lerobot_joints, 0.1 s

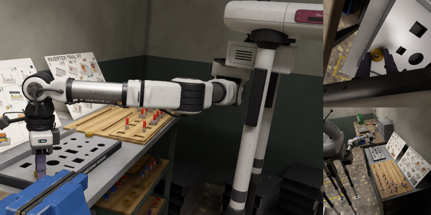R joints -93 95 93 63 83 90 158, 551 570 906, 0 -1 -100, 79 -61 0, 28. Torso joints 617. Camera -30 1107 1294, 42 -87 -25, -89 -45 9
{"j1.pos": -92.8, "j2.pos": 95.3, "j3.pos": 93.5, "j4.pos": 62.7, "j5.pos": 83.4, "j6.pos": 89.6, "j7.pos": 158.0, "grip.pos": 26, "t1.pos": 617.3}

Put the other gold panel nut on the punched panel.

{"j1.pos": -92.7, "j2.pos": 94.9, "j3.pos": 93.3, "j4.pos": 62.2, "j5.pos": 83.6, "j6.pos": 89.3, "j7.pos": 163.8, "grip.pos": 39, "t1.pos": 617.3}
